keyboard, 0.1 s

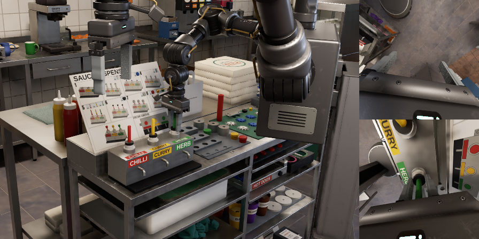R 1 601 1559, 0 100 0, -69 0 73, 31. L -123 223 825, 0 100 0, -30 0 -95, 110. Base. Camera 746, 1 34 94, 100 -3 0

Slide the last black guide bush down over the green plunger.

R> z14
